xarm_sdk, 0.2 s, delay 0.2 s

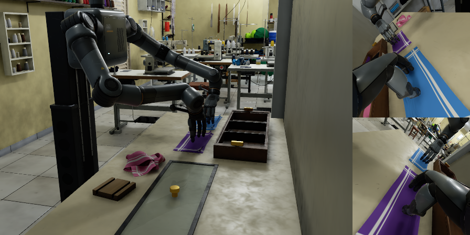R 486 9 27, 0 1 -100, 1 100 1, 54, tips 17 11 123, 27 82 125, 6 83 125, -16 83 121. L 491 330 20, 0 0 -100, 3 100 0, 54, tips 17 -11 124, 27 -82 125, 6 -82 124, -16 -83 121. Base. Camera 792 -1398 501, -26 93 -26, 96 27 -1
right.set_servo_cartesian([486.1, 8.6, 27.2, 179.4, -0.1, 179.3])
right.set_gripper_position(482)
right.move_thumb(16.7, 11.4, 123.4)
right.move_index(26.8, 81.9, 124.5)
right.move_middle(5.6, 82.7, 124.9)
right.move_ring(-15.8, 82.6, 121.3)
left.set_servo_cartesian([490.5, 329.9, 19.7, 180.0, -0.2, 178.2])
left.set_gripper_position(481)
left.move_thumb(16.7, -11.4, 123.6)
left.move_index(26.8, -82.1, 124.9)
left.move_middle(5.6, -82.4, 124.4)
left.move_ring(-15.8, -82.5, 121.3)
base.move(0.0, 0.0, 0.0)

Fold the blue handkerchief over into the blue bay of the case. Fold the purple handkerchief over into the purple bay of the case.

right.set_servo_cartesian([486.5, 7.8, 27.0, 179.4, -0.1, 179.2])
right.set_gripper_position(484)
right.move_thumb(16.8, 11.2, 123.4)
right.move_index(26.5, 82.1, 124.5)
right.move_middle(5.6, 82.8, 124.8)
right.move_ring(-16.1, 82.8, 121.3)
left.set_gripper_position(482)
left.move_thumb(16.8, -11.3, 123.6)
left.move_index(26.5, -82.3, 124.9)
left.move_middle(5.6, -82.4, 124.3)
left.move_ring(-16.1, -82.7, 121.4)
